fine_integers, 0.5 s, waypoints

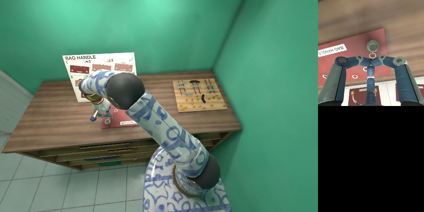R 425 411 49, 0 -1 -100, 70 71 -1, 2, tips 0 -9 132, 8 4 131, -8 4 132. Base. Head -6 56. Camera 11 144 710, 56 -6 -82, -10 -99 0
42488,41091,4877,11906,29034,-217,183,0,-882,13172,763,402,13142,-827,428,13153,0,0,0,-1009,9699

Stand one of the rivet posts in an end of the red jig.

42544,41358,3744,11895,29027,-80,0,0,-603,12989,365,160,12871,-495,165,12937,0,0,-1,-1005,9698
